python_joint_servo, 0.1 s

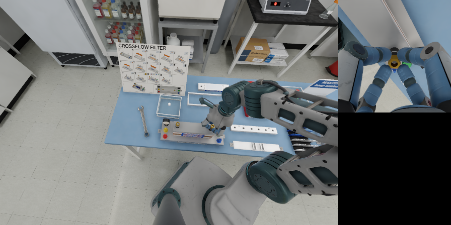R joints 6 -77 -5 137 0 48 109, 309 220 143, 0 0 -100, 78 -62 0, 20, tips 0 -20 157, 19 0 157, 0 19 157, -20 0 157. Torso joints 592. Base. Head 43 62. Camera -14 208 744, 34 32 -89, 69 -73 0
arm.servo_j([0.108, -1.341, -0.088, 2.383, 0.002, 0.841, 1.899])
arm.gripper.move(0.020)
arm.move_thumb(0.000, -0.020, 0.157)
arm.move_index(0.019, 0.000, 0.157)
arm.move_middle(0.000, 0.019, 0.157)
arm.move_ring(-0.020, 0.000, 0.157)
torso.move(0.592)
base.move(0.000, 0.000, 0.000)
head.move(0.758, 1.087)

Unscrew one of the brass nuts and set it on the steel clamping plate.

arm.servo_j([0.108, -1.339, -0.087, 2.384, 0.001, 0.839, 1.912])
arm.gripper.move(0.018)
arm.move_thumb(0.000, -0.021, 0.157)
arm.move_index(0.018, 0.000, 0.157)
arm.move_middle(0.000, 0.018, 0.157)
arm.move_ring(-0.020, 0.000, 0.158)
